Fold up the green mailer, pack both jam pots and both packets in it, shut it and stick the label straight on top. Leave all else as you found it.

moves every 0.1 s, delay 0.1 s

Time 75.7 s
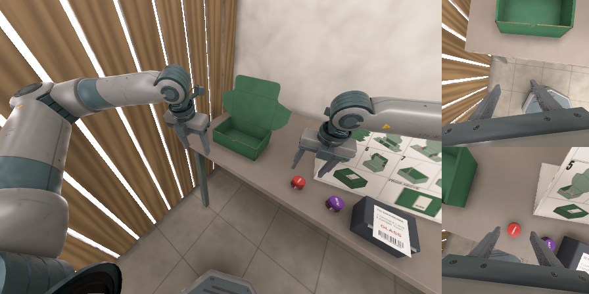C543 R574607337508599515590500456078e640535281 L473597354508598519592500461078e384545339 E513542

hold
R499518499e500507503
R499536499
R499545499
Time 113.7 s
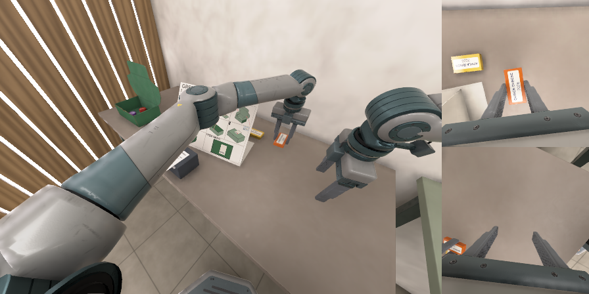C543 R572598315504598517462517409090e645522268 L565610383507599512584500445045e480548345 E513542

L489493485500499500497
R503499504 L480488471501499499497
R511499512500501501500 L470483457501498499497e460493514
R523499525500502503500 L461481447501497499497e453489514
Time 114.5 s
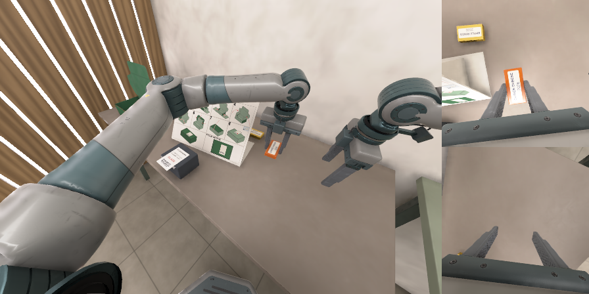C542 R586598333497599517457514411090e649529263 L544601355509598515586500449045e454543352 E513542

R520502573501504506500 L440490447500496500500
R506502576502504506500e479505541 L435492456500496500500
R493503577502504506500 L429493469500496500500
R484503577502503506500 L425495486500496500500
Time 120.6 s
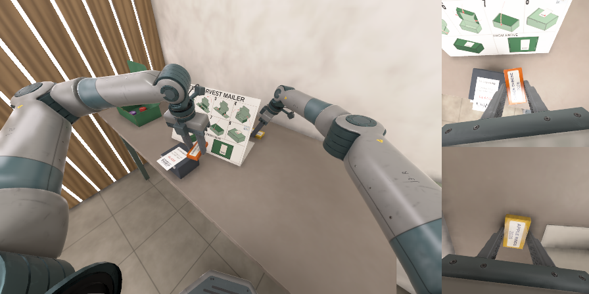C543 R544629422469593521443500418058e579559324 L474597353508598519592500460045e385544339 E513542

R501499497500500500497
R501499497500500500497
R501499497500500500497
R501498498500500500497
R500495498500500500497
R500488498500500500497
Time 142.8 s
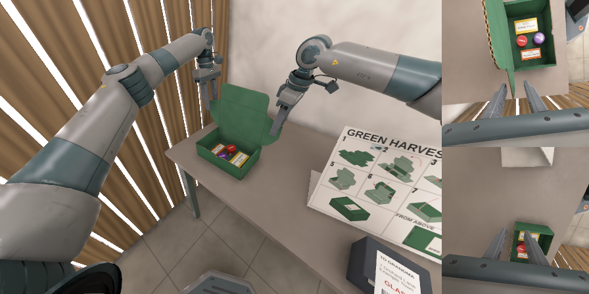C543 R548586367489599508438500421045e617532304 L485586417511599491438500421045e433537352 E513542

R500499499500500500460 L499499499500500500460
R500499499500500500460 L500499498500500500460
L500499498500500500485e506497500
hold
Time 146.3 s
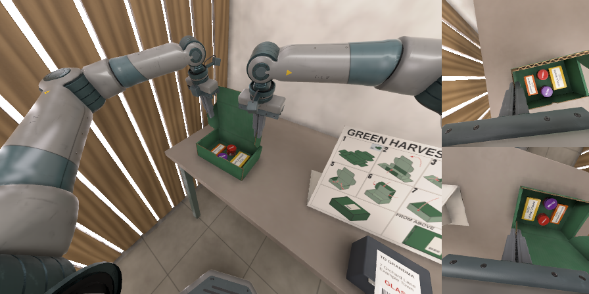C543 R530588363517596522421500561002e595517312 L485587398517596523578501438002e398539345 E513542

R491509492511507494500 L496510488508493491500
R492512488512501491500 L493513488511499491500
R491514486513498489500 L491516487513502490500
R491516486513498488500 L490518487513503490500
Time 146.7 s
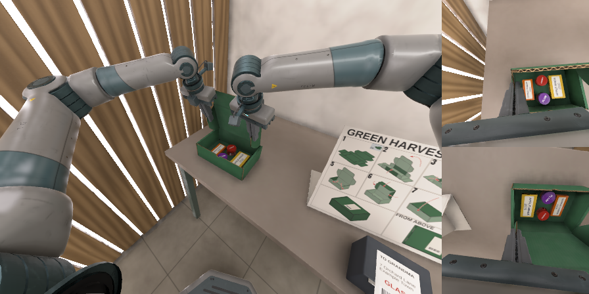C543 R527591361528590535426497567002e587514314 L483590395526589537583498445002e385544339 E513542

R491517487513497488500 L490519487513503490500
R492518488512497489500 L491520489513503491500
R494518489510497489500 L492520490512503492500
R495518491509498490500 L493520491510503493500
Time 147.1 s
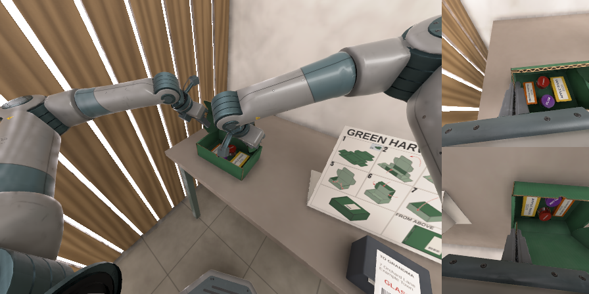C542 R525596357540576551424497565002e575513317 L480596391539576552581498442002e372554331 E513542

R496517492508498491500 L494519492509503494500
R497512494 L496515494
hold
hold
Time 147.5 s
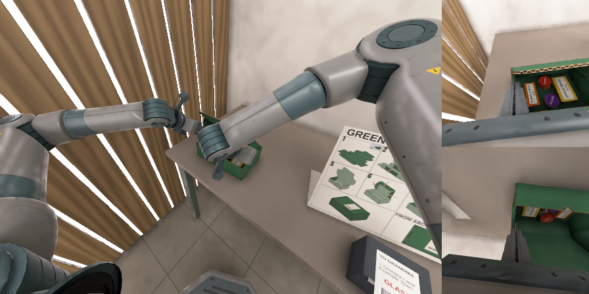C542 R523601355546566560422498563002e566516320 L479600390546565560580499440002e366560326 E513542

hold
L500505497497501502522
L499503496e500493501
Re502499500 L493494489e495490497
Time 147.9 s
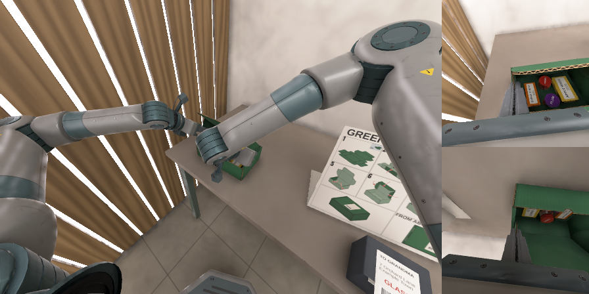C542 R523601355547565560422498563002e566516320 L478601389546566560580499440021e366560326 E513542

L487480484499500501500
R500502499498499501500 L483474478
L484474477
L488480482
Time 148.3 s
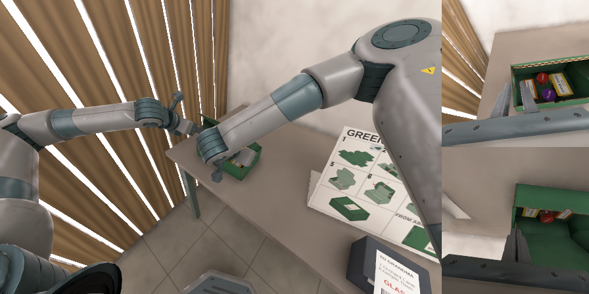C542 R523601355546565560422498563002e566515319 L474596384546567559580499440024e361556321 E513542

L489486491499500501500
L477492510494500505500
R500502499498500501500 L464492527488500510493
L468483533481500515500
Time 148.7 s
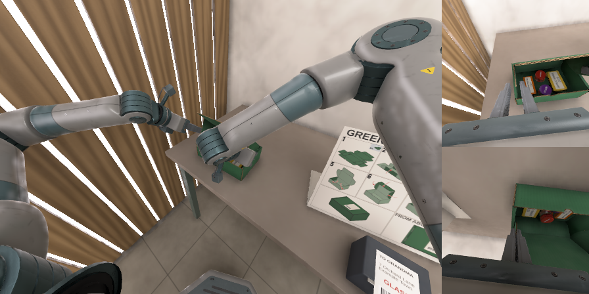C542 R523601355546565560422498563002e566515320 L468591383543570556580499440024e359552318 E513542

L486472528476501519488
L512459516473501521500e569451555
L531452505472501523494
L544453492476501521500
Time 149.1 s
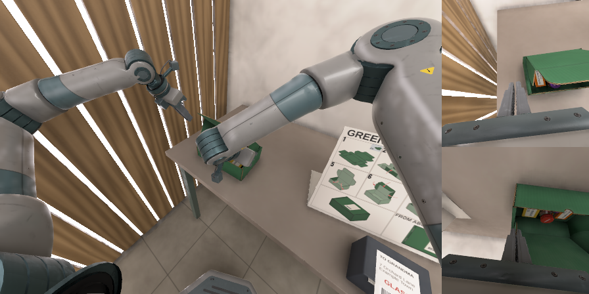C542 R523601354547565560422498563002e566515319 L464582392527591532579498439000e378538334 E513542

L551461481481501517500
L556476470489500510500
L557489462495500505500e550480515
L551502459
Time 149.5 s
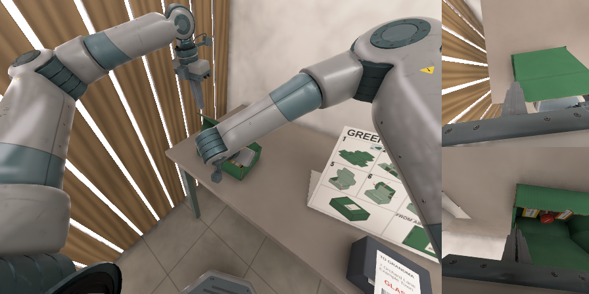C543 R523601354547565560422498563002e565515319 L481569386510599511579499438000e402526344 E513542

L542509460
L528514468
L516514476
L506510486
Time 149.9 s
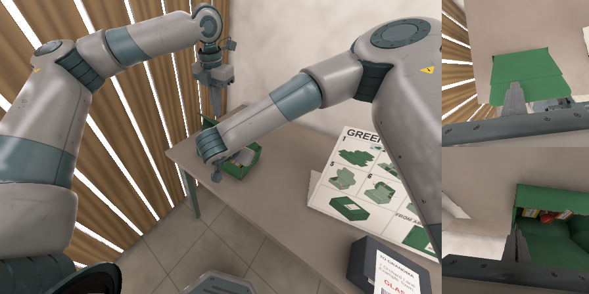C542 R523601354547565560422498563002e565515319 L494573373508599511579500438000e408525346 E513542

hold
hold
hold
hold
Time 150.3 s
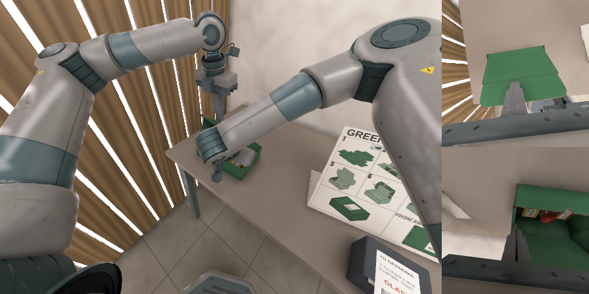C543 R523601354547565560422498563002e565515319 L495575371509599511579500438000e408525346 E513542

hold
L502499500
L502499501
hold
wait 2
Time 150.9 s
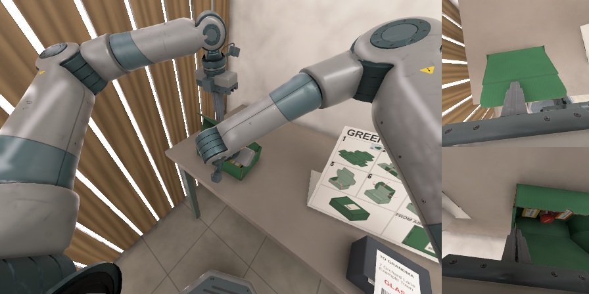C543 R523601354547565560422498563002e565515319 L495575371509599511579500438000e409525346 E513542

R501502499498500501522
R500500498
R495490491
R488480482
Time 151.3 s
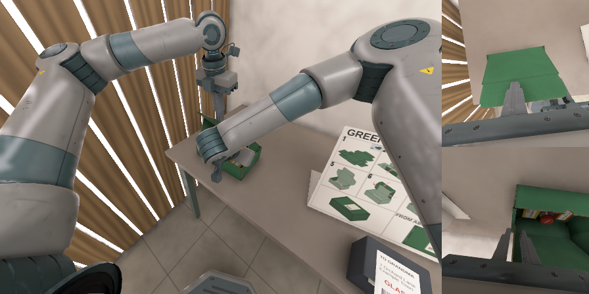C543 R523601354546567559422499563024e565515319 L495575371509599511579500438000e409525346 E513542

R483474477e481471489
R483474476e478467486
R487479482e483473488
R496487485499500501500
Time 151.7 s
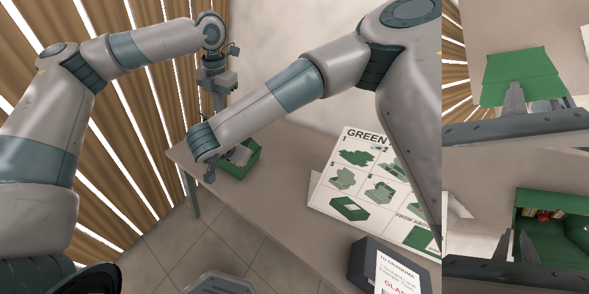C543 R517593347546567559422499562024e558505315 L495574371509599511579500438000e409525346 E513542

R519492478493500505500
R542495470487500510512e570491487
R556497482481500515500e599495478
R559501503478500517525e608510474 L501500496
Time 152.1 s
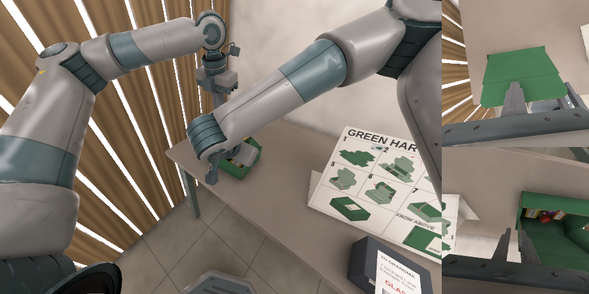C543 R525590339541575552422499562024e577501310 L496575371509599511579500438000e409525346 E513542

R554504527476500519500e603527474 L493508489
R549506543476500519531 L484519480
R546506552476499519500 L478528474
R542505555477499518507 L478531472
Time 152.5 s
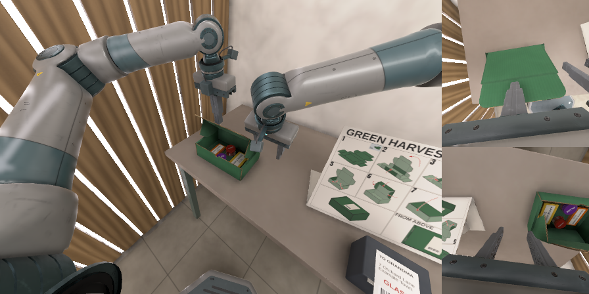C543 R542592349521594527422500563063e608512303 L492579367509599511579500438000e402528345 E513542

R523506555481499515500 L480533473
R499507555486499512500 L481535474
R468508551492499507500 L482538477
R446508546 L484541480e482521496
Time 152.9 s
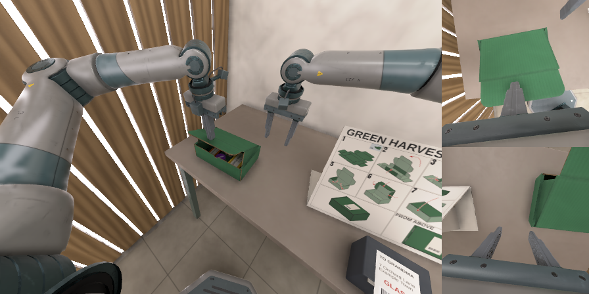C543 R549594369503600504422500562070e606523309 L485591358509599512579500438000e394535343 E513542

R433508542 L486544482
R430509539 L489544484
R437522531 L493531489
R446536520 L497516494
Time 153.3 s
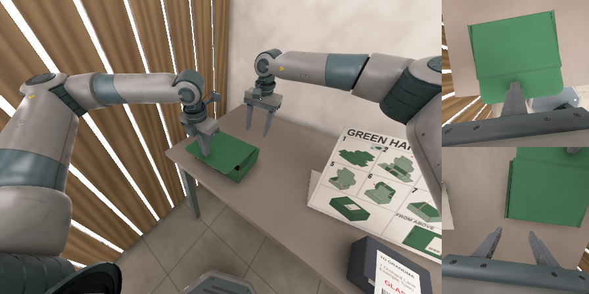C543 R528597384501600502421500562070e582528320 L481606352509599511579500438000e390542342 E513542

R465538509
R482529502 L501502498
R494517500 L500512496
R498511498 L498525495
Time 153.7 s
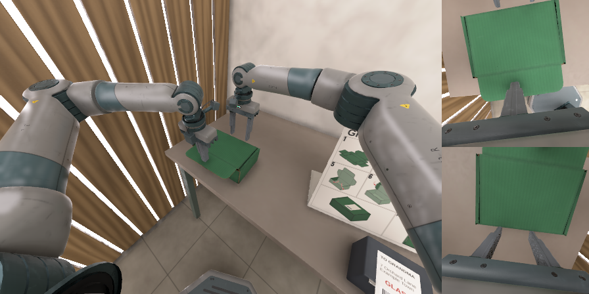C543 R517609388502600503421500562070e573535323 L480609352509599511579500438000e390544342 E513542

R499507498 L497534495
L497536496
L498539497
R500504499500500500500 L501536500
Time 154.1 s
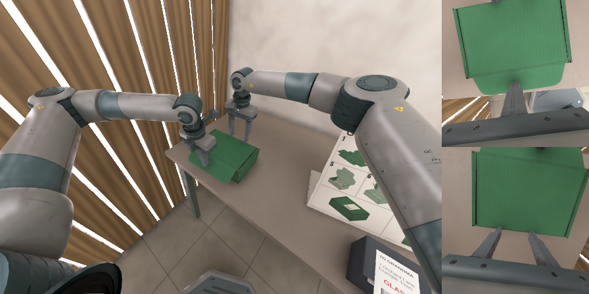C542 R517611389502600503421500562070e573536324 L480619351509599512579500438000e389551342 E513542

L504531505
L507526509e511511505
R499504499 L507511507e505504503
L502501500
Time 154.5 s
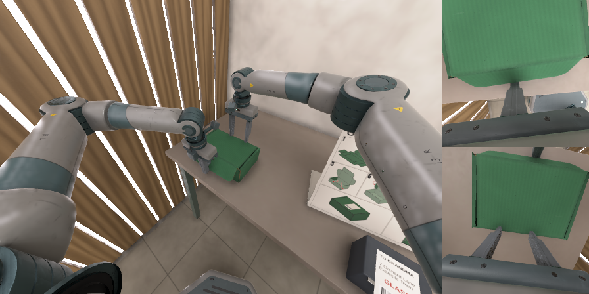C542 R517611389502600503421500562070e573536324 L481628352508599510579500438000e391555343 E513542

L499497497
hold
hold
hold
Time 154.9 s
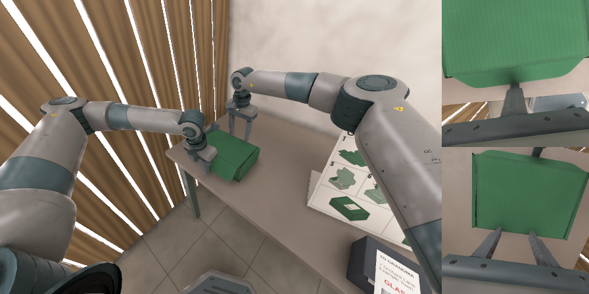C542 R517611389502600503421500562070e573536324 L480628351509599511579500438000e390555342 E513542

R499496499 L499499499
R501489503 L497499497
R509485513 L495499496
R517489521 L496498495
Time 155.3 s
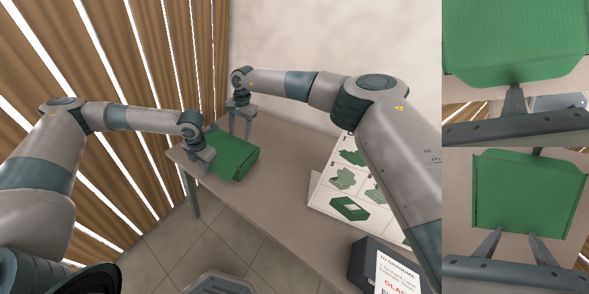C543 R518608390502600503421500562070e572535324 L479628350509599511579500438000e389555341 E513542

R516511519
R509533510
R500538498 L501499499
R495528491 L501498499
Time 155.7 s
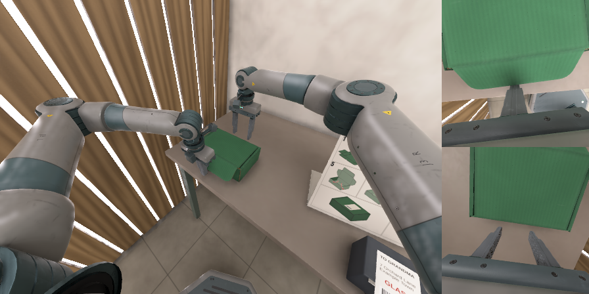C543 R521616395502600502421500562070e570540325 L478628350509599511579500438000e388555341 E513542

R494514489 L501492500
R495505490 L502486501
R497501494 L504480503
L505476504
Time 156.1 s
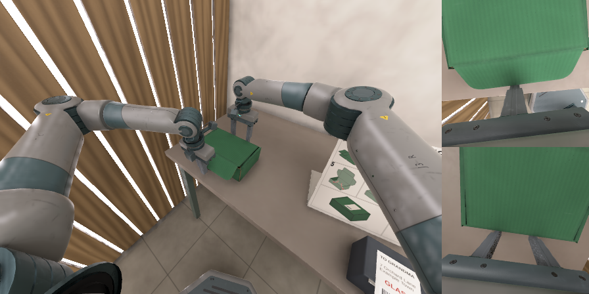C543 R520619393502600503422500562070e572542325 L478624350509599511579500438000e388553341 E513542

L506474505
L507473507
L508474508
L509476510
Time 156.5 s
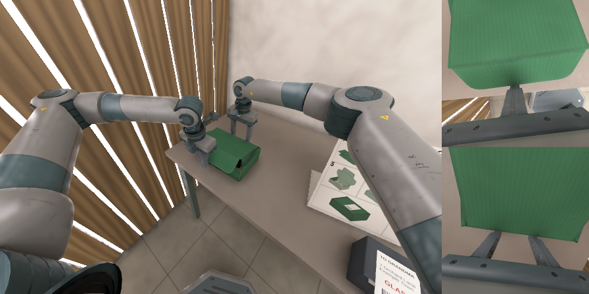C543 R520619393502600503422500562070e572542325 L480616352509599511579500438000e390548342 E513542

L511480512
L514485516e514490506
L517491520
L520495524
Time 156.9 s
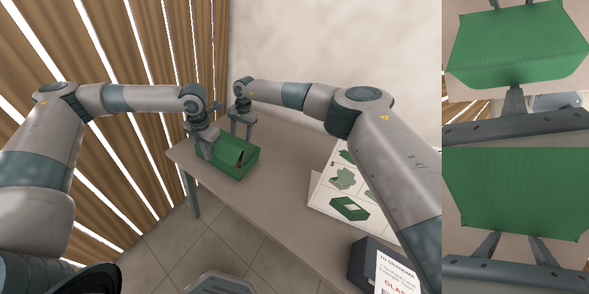C543 R520619393502600503422500562070e572542325 L484610357509599511579500438000e394544344 E513542

L522498526
L521499526
L515499518
L507499508
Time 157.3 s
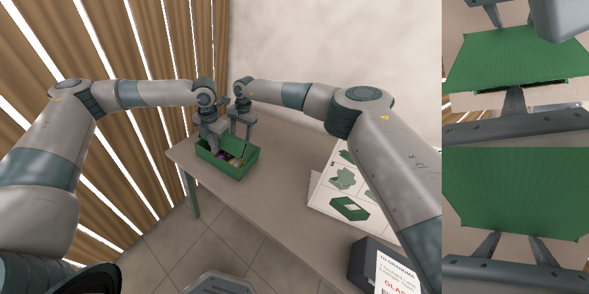C543 R519619392502600503422500562070e572542324 L491610366509599510579500438000e401544347 E513542

L498499496
L492499488
L492499489
L496500493
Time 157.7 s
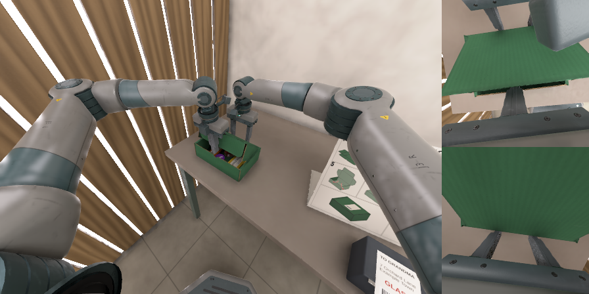C543 R519620392502600503422500562070e572542325 L489609364509599511579500438000e399544346 E513542

hold
hold
hold
R503477501 L502499500
R506455503500500500500 L502499501500501500500
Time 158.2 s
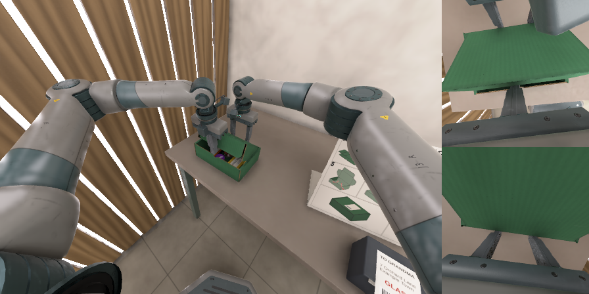C543 R519619392502600503422500562070e572541324 L489610363509599511579500438000e399545346 E513542

R505435503 L502499501
R502434496500500500460
R498442481499500501460e504465492
R497456466498500501460
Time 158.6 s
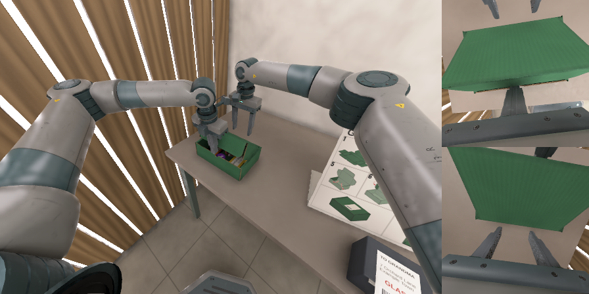C543 R520599393502600503422500562050e572529322 L489610364509599511578500438000e399545346 E513542

R496481456498500502466
R496505455497500502500
R497522468
R499526483
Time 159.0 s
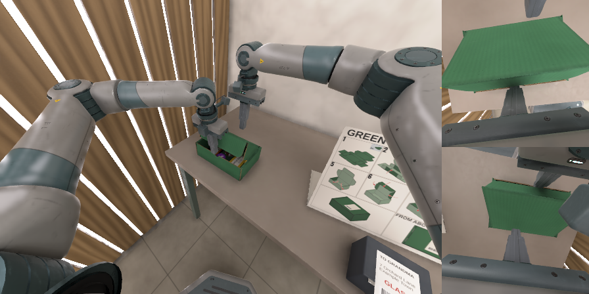C543 R519594379500600501422500562000e581524320 L489610364509599511578500438000e399545346 E513542

R498523492
R498517495
R498514494 L501498499
R497515494 L501497499
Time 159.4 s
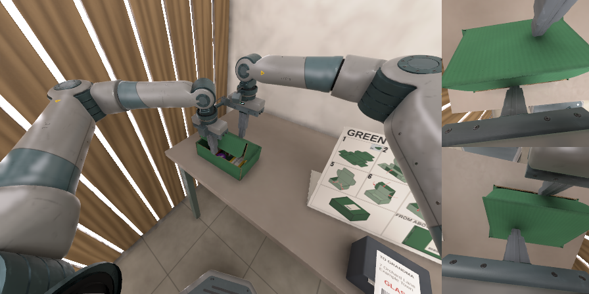C543 R518599377500600500422500562000e582527320 L489611364509599511578500438000e399545346 E513542

R498516494 L500496498
R498514495 L498496496
R499514495 L496496493
R499511496 L493498490
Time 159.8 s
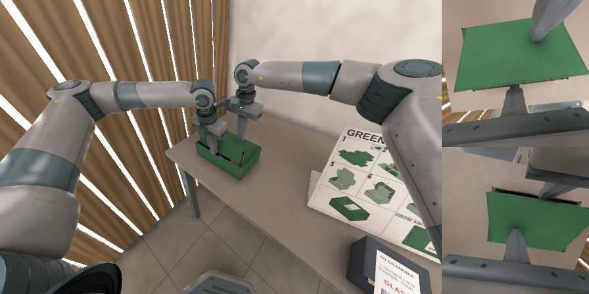C543 R517604375500600500422500562000e582529320 L488610363509599511578500438000e398545346 E513542

R499510496 L490498485
R499510497 L488495482
R500511497 L485489479
R500512497 L484483478
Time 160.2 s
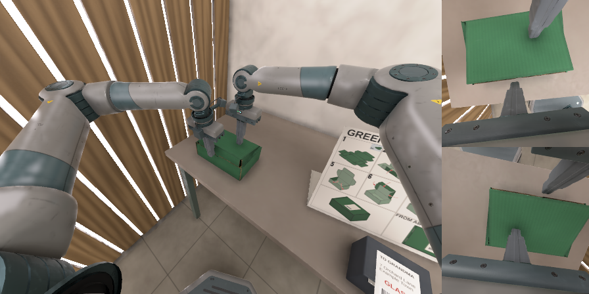C543 R516607374500600500422500562000e582531321 L485609358509599511578500438000e393544343 E513542

R500512498 L486480480
R501512498 L490479485e492487494
R501508498 L494485491e496489496
hold
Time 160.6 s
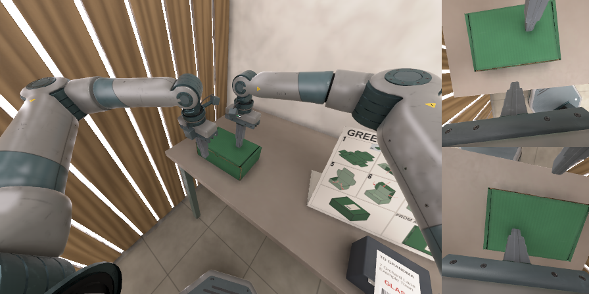C543 R516611374500600500422500562000e582533321 L480603352509599511578500438000e389540341 E513542

hold
hold
hold
R501493499
R501484499
